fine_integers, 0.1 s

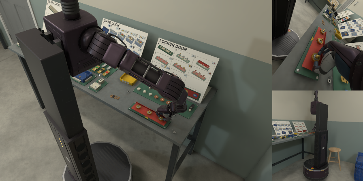R 343 -272 821, 1 0 -100, -4 100 0, 12, tips 12 22 92, 14 56 92, 6 38 52, -8 36 47, -18 35 43. Base. Camera -311 -772 1803, 49 54 -68, 74 -67 0
34275,-27193,82056,-703,31321,-70,1239,1198,2191,9154,1432,5595,9166,561,3784,5231,-847,3635,4682,-1811,3458,4302,0,0,0

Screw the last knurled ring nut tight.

33856,-27186,81887,-1046,31397,57,1557,1183,1840,9200,1431,5899,9170,561,3786,5223,-856,3652,4640,-1776,3462,4319,8,-9,0
